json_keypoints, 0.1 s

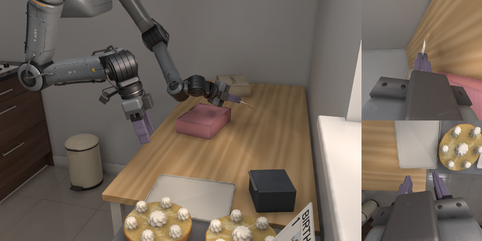R 279 -339 223, 26 0 -97, 0 -100 0, 50. L 571 153 155, 79 44 -42, -37 -20 -91, 0. Base. Camera 457 -1221 648, -8 92 -39, 100 8 -2
{"right": {"points": [247.7, -340.0, 338.6, 278.6, -304.3, 222.8, 278.7, -374.7, 222.5]}, "left": {"points": [476.1, 99.6, 205.2, 567.5, 150.6, 145.6, 574.9, 154.7, 164.0]}, "base": [0.0, 0.0, 0.000]}

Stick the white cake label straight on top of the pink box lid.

{"right": {"points": [247.0, -341.4, 339.1, 278.1, -305.8, 223.3, 278.2, -376.2, 223.1]}, "left": {"points": [475.5, 97.7, 204.8, 566.9, 148.8, 145.3, 574.3, 152.9, 163.5]}, "base": [0.2, 34.9, 0.055]}
